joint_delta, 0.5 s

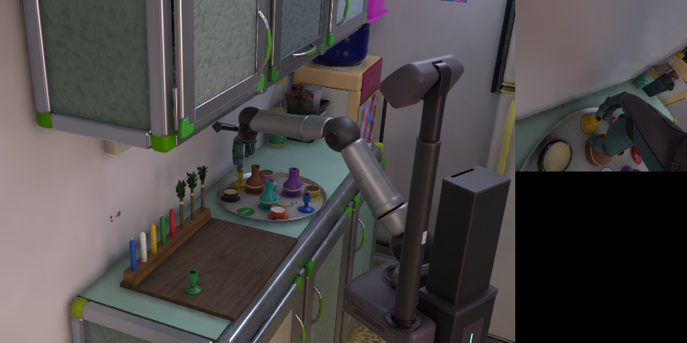R joints -12 45 -2 52 -25 54 50, 759 73 98, 2 3 -100, 87 -49 1, 38, tips 15 21 124, 24 74 125, 6 73 125, -10 40 66, -22 39 60. Torso joints 549. Base. Camera -867 1236 976, 72 -55 -41, -60 -80 3

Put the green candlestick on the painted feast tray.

R366370478696450481615501t500499500i500500500m500500500r500500500l500500500
